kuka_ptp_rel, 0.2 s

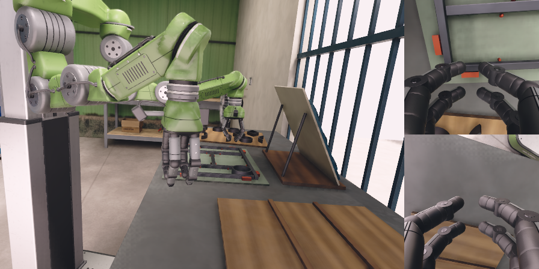R joints 23 6 84 24 115 154 -26, 522 -384 126, 0 0 -100, -47 88 0, 17, tips 18 -16 147, 18 17 147, -18 16 146, -18 -16 146. L joints 11 15 64 30 52 -137 46, 596 298 64, 3 0 -100, -99 -10 -3, 14, tips 19 15 147, 18 -15 147, -18 -15 147, -18 15 146. Torso joints 685. Base. Camera 639 -847 314, -16 97 -21, 98 17 7

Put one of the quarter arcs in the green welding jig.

L: PTP_REL {A1 6.01, A2 3.92, A3 -3.28, A4 -1.54, A5 0.07, A6 0.50, A7 -6.65}
L: GRIP(13.9)
